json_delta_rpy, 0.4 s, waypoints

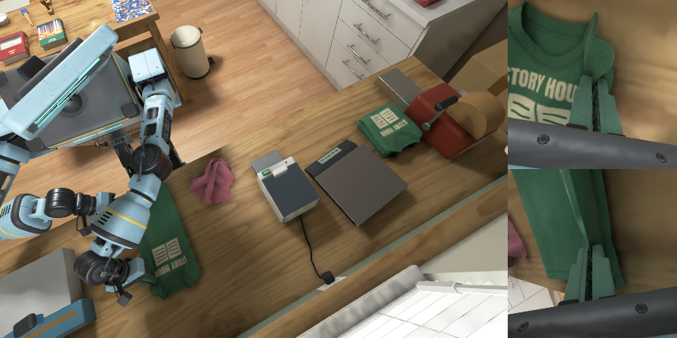R 432 -16 41, 15 59 -79, 7 -81 -58, 3. L 693 4 43, 26 22 -94, 8 -98 -21, 4. Base. Camera 840 363 874, -40 10 -91, 39 92 -7

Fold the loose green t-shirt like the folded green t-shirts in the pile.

{"right": {"position": {"x": 0.2, "y": -3.9, "z": -6.4}, "rotation": {"roll": 0.4, "pitch": 0.0, "yaw": 0.1}, "grip": 0.02}, "left": {"position": {"x": 0.0, "y": -3.7, "z": -6.0}, "rotation": {"roll": 0.3, "pitch": -0.3, "yaw": 0.1}, "grip": 0.03}, "base": {"forward": -0.1, "left": -0.2, "turn_left": 0.0}}
